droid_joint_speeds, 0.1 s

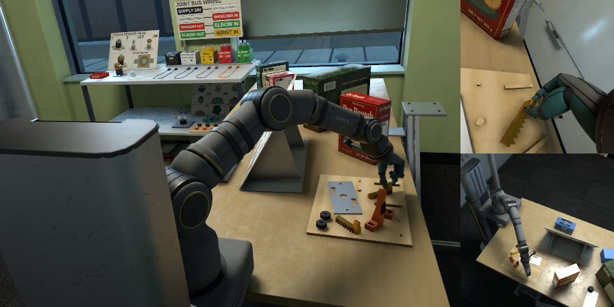R joints 28 61 -18 60 9 25 14, 550 -402 39, 0 0 -100, 60 -80 0, 6, tips 13 26 105, 13 52 106, 5 37 62. Torso joints 470. Base. Camera -437 -282 586, 86 30 -41, 29 -95 -9

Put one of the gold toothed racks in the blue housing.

[0.00, 0.00, 0.00, 0.00, 0.00, 0.00, 0.00, 1.00, 0.002, -0.016, 0.001, 0.005, -0.019, 0.001, 0.000, 0.000, 0.000, 0.000, 0.000, 0.000, 0.00]
